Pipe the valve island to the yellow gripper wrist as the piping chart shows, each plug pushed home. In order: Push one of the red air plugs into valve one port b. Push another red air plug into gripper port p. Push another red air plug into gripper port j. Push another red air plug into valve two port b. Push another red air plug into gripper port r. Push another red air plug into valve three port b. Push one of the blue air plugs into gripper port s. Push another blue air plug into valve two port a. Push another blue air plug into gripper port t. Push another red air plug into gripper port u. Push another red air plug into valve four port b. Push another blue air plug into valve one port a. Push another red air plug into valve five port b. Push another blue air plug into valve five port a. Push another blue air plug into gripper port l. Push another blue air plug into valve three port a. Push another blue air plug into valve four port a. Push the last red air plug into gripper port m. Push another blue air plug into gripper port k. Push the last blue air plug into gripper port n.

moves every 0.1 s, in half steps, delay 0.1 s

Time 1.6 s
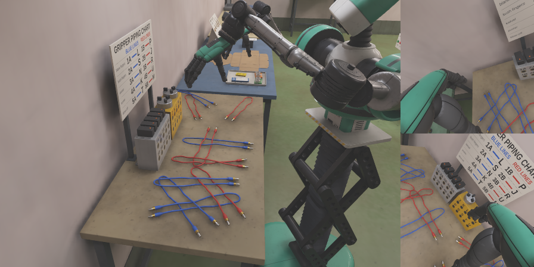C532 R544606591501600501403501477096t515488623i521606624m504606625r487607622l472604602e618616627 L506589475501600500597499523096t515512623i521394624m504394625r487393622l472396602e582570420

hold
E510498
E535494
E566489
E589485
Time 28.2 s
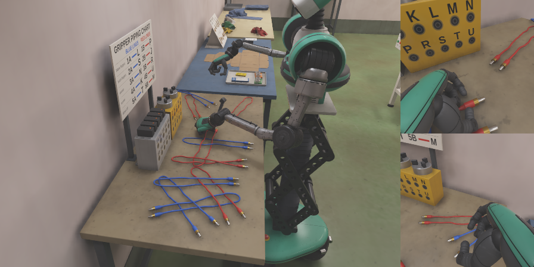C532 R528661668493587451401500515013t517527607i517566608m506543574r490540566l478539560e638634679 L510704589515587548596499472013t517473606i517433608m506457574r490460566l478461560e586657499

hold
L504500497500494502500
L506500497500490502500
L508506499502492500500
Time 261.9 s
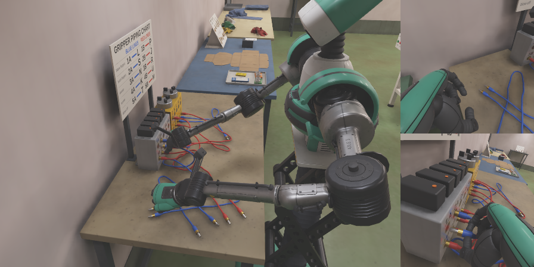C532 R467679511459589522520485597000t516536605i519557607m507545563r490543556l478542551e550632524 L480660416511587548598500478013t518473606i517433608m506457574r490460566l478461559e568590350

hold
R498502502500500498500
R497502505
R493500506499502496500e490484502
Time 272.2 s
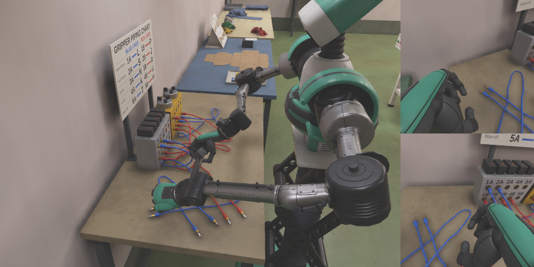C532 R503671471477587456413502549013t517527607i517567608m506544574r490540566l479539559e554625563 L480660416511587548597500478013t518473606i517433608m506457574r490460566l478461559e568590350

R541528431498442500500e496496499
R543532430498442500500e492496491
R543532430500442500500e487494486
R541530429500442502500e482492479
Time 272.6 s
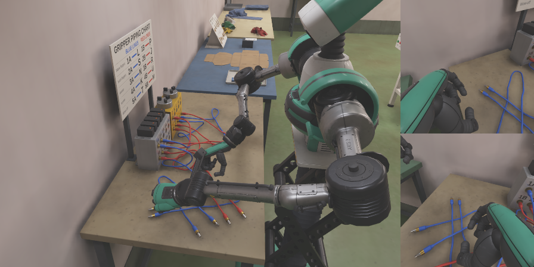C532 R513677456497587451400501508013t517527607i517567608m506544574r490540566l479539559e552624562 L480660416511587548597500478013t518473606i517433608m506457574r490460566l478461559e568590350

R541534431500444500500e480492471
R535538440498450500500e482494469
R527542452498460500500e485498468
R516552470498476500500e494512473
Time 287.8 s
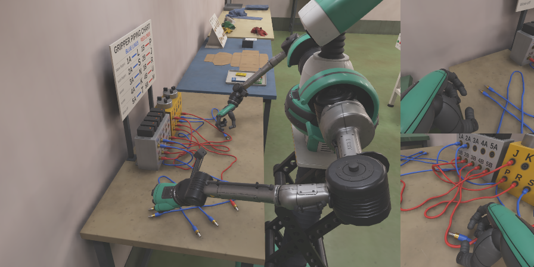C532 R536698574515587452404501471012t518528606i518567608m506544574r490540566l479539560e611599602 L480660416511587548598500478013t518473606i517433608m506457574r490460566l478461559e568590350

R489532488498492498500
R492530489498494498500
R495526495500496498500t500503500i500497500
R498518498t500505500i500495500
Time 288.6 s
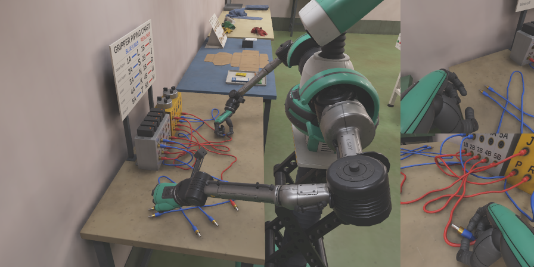C532 R534705572518586452406502467006t519531606i518560608m506543574r490540566l479539560e606606601 L480660416511587548597500478013t518473606i517433608m506457574r490460566l478461559e568590350

Rt499501500i501498499
Rt499509497i501493495m500500498r500501498l500500498
Rt501517493i503486491m500500497r500500497l500500497
Rt501522489i504482488m500500497r500500497l501500497
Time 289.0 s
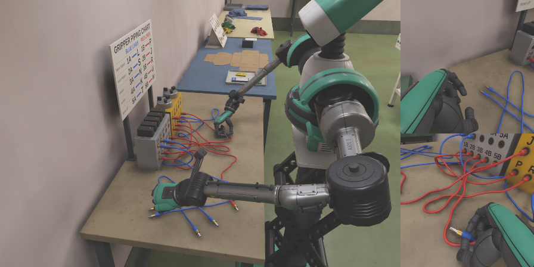C532 R534706572518586453406502467003t520533605i519557606m506544572r490540563l479539558e606606601 L480660416511587548597500478013t518473606i517433608m506457574r490460566l478461559e568590350

Rt501521489i504482489m500500497r500500497l501500497
Rt501522488m500500497r500500497
Ri504481487m500500497l500500498
Rt501522487m500500497r500500497l500500498
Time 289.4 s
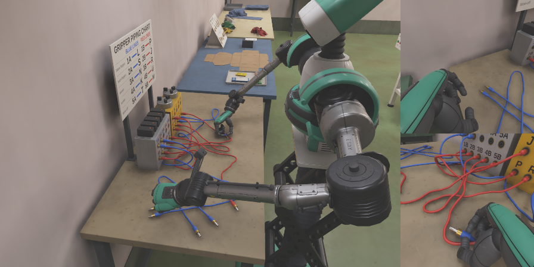C532 R534706572518586453406502467002t520533606i519556607m507544568r490540561l479539555e606606601 L480660416511587548597500478013t518473606i517433608m506457574r490460566l478461559e568590350

R500504500i505480486m500500497l500500498
R500500502
R496494511t501523486m500500497r500501498l500501498
R493490524
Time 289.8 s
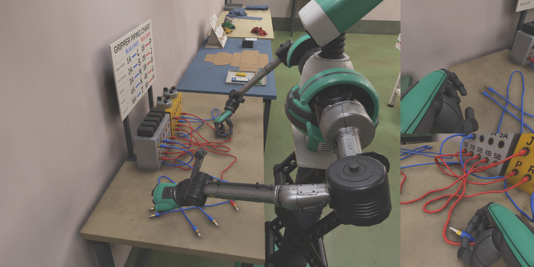C532 R534705573519586453406502467001t520534607i518556608m507544565r490541558l479540553e606605601 L480660416511587548598500478013t518473606i517433608m506457574r490460566l478461559e568590350

R487482535
R486476540t501523485i505479485m500501499r499501498l500501499
R486466540
R490450531
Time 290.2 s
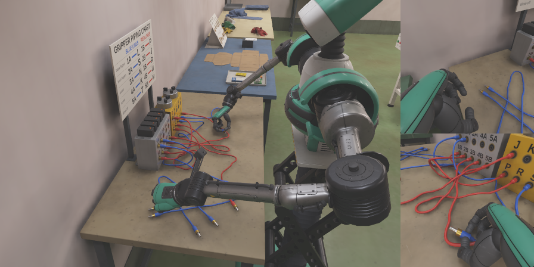C532 R531700580518586452406502467002t520534607i518556609m507544563r490542556l478541551e605604601 L480660416511587548597500478013t518473606i517433608m506457574r490460566l478461559e568590350

R491436518500504500500
R489430504500512500500
R484436493500524500500
R478448482500538500500
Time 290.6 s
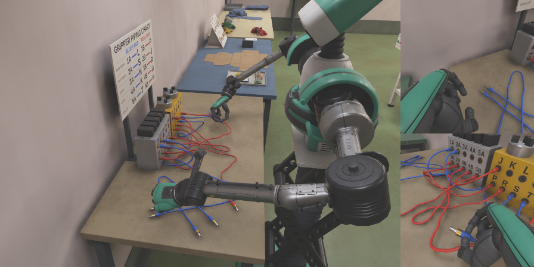C532 R528687582514586451403502476002t519534607i518556609m507545563r490542556l478541551e611597603 L480660416511587548598500478013t518473606i517433608m506457574r490460566l478461559e568590350

R473460475500548498500
R470466471502552498500
R472468473500548500500
R479474478500538500500
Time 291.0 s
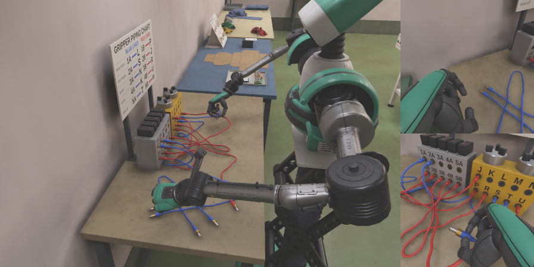C532 R521679577497587450401503511002t519534607i518556609m507545563r490542556l478541551e617591603 L480660416511587548597500478013t518473606i517433608m506457574r490460566l478461559e568590350

R485482485500528500500
R485484487500526500500
R487484486500526498500t501523484i505478483r500501500l500501500
R485482485500526498500
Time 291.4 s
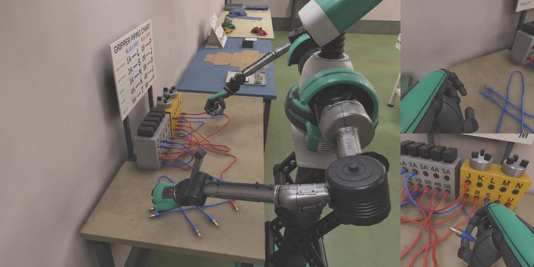C532 R518675573487587452405503530002t519534607i518556609m507545563r490542556l478541551e618590602 L480660416511587548597500478013t518473606i517433608m506457574r490460566l478461559e568590350

R485482485500528500500
R483482485500528500500
R480480484500532500500
R475476477500540500500
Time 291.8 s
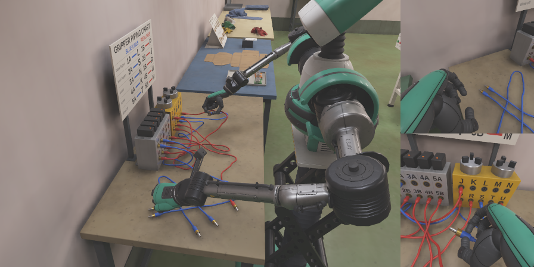C532 R514672570478587455413504549001t519534607i519556609m507545563r490543556l478542551e618590603 L480660416511587548597500478013t518473606i517433608m506457574r490460566l478461559e568590350

R470474471500550500500
R467480470500554500500
R467488468500554500500
R467496468500554500500e423550493
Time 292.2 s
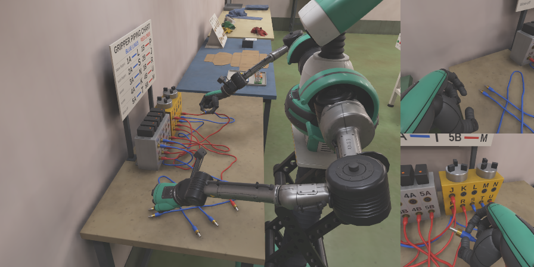C532 R506667563462587468441503580001t519534607i519557609m507545563r490543556l478542551e609597603 L480660416511587548598500478013t518473606i517433608m506457574r490460566l478461559e568590350

R467500468500554498500
R467500466500554498500
R467502466498554498500
R467502466498554498500
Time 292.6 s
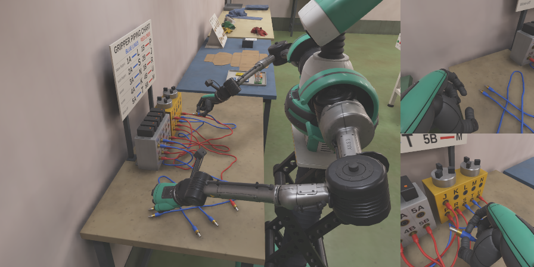C532 R498667557452586484476504597001t519534607i519557609m507545563r490543556l478542551e591608598 L480660416511587548597500478013t518473606i517433608m506457574r490460566l478461559e568590350

R467502466500554498500
R467504466500552498500
R463506469500550498500e414536436
R457510478500540498500e425524440
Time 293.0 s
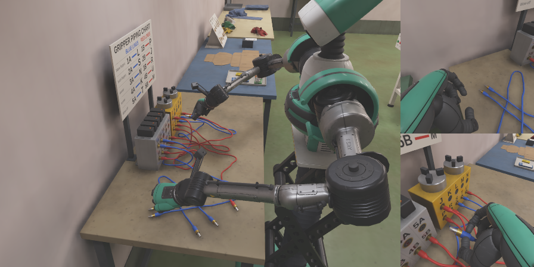C532 R491668552450586500509505599001t519534607i519557609m507545563r490543556l478542551e572618586 L480660416511587548598500478013t518473606i517433608m506457574r490460566l478461559e568590350

R451516488500528498500e440518447
R447526499500516498500e459514457
R448532506e471510467
R461540508e483510475
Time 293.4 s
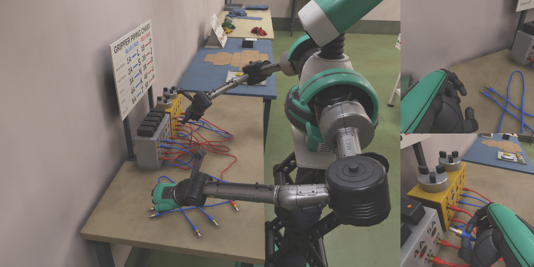C532 R479674552451587508523505597001t519534607i519557609m507545563r490543556l478542551e562621577 L480660416511587548598500478013t518473606i517433608m506457574r490460566l478461559e568590350

R475542505e490510482
R484530503
R492520502
hold
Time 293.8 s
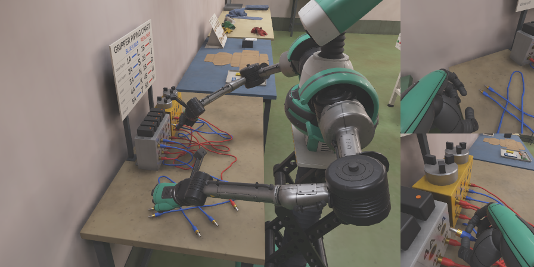C532 R476680552451587507523504597001t519534607i519557609m507545563r490543556l478542551e560623573 L480660416511587548598500478013t518473606i517433608m506457574r490460566l478461559e568590350

hold
hold
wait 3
R498500502499500496500
R498500502496498491500t502523485
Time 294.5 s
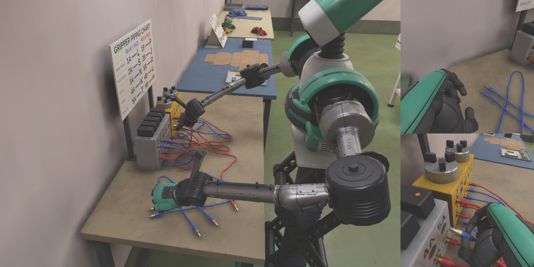C532 R476680552452587507522504597001t519534607i519557609m507545563r490543556l478542551e560623573 L480660416511587548597500478013t518473606i517433608m506457574r490460566l478461559e568590350

R496500501494496483500
R494500501494494479500
R495500503496494480500
R496500503497496484500
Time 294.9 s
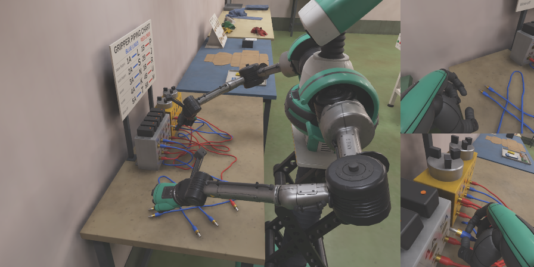C532 R476681553464593502520505598001t519534607i519557609m507545563r490543556l478542551e558622572 L480660416511587548597500478013t518473606i517433608m506457574r490460566l478461559e568590350

hold
hold
R502500500
hold
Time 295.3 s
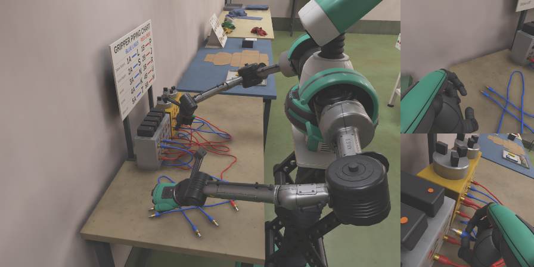C532 R475681553467594501519505598001t519534607i519557609m507545563r490543556l478542551e557621571 L480660416511587548597500478013t518473606i517433608m506457574r490460566l478461559e568590350

hold
hold
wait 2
R496500501500502498500
R490500502
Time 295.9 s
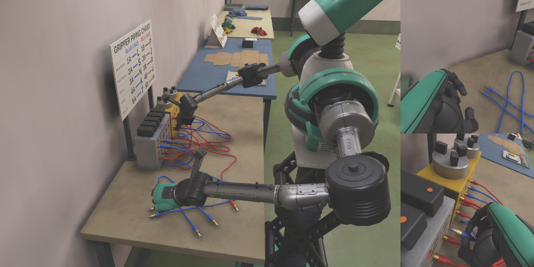C532 R475681553467595502520505598001t519534607i519557609m507545563r490543556l478542551e557621571 L480660416511587548597500478013t518473606i517433608m506457574r490460566l478461559e568590350

R486498501500504502500
R486498503501504506500
R488498502503506514500
R486496503506508519500
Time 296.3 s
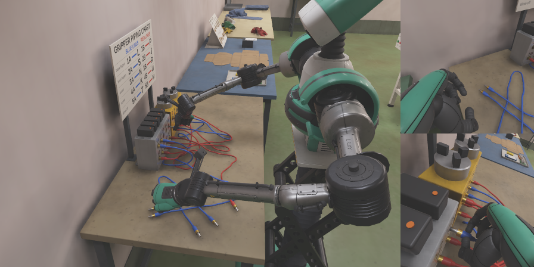C532 R473681553462592504523505597001t517535607i518557609m507545563r490543556l478542551e556622570 L480660416511587548597500478013t518473606i517433608m506457574r490460566l478461559e568590350

R484496503506508517500
R484496503503508514500
R486496503502504508500t507522486
hold
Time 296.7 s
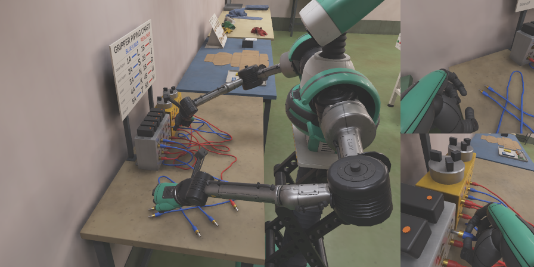C532 R472680553455589508527505596001t515535606i518557610m507545563r490543556l478542551e557623569 L480660416511587548597500478013t518473606i517433608m506457574r490460566l478461559e568590350

hold
hold
hold
hold
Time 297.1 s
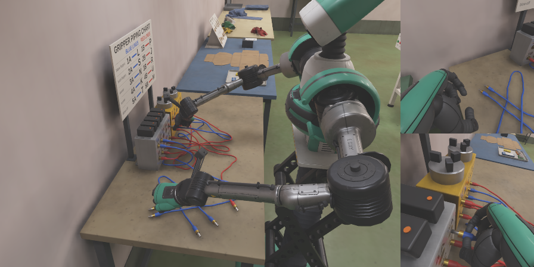C532 R472680553455589508526505596001t517535607i518557609m507545563r490543556l478542551e557623569 L480660416511587548597500478013t518473606i517433608m506457574r490460566l478461559e568590350

hold
R491498504500500498500
R493500504499498496500
R498500502496496493500
